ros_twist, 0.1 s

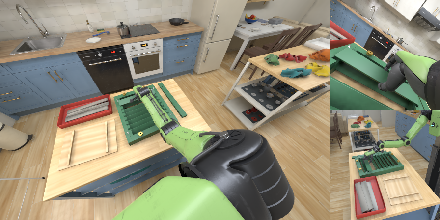R 729 -217 60, 30 -1 -95, 94 -13 30, 26, tips 15 18 124, 15 74 125, 6 45 63, -10 42 56. Base. Head -35 52. Camera 112 -44 664, 51 -35 -79, -57 -82 0

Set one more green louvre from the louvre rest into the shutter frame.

twist: {linear: {x: 0.001, y: -0.007, z: 0.004}, angular: {x: 0.00, y: 0.00, z: 0.00}}
gripper: {position: 0.012}
thumb: {thumb_x: -0.006, thumb_y: -0.078, thumb_z: 0.014}
index: {index_x: -0.012, index_y: 0.075, index_z: 0.015}
middle: {middle_x: 0.000, middle_y: 0.000, middle_z: 0.000}
ring: {ring_x: 0.000, ring_y: 0.000, ring_z: 0.000}
cmd_vel: {linear: {x: 0.000, y: 0.000}, angular: {z: 0.00}}
head: {pan: 0.00, tilt: 0.00}
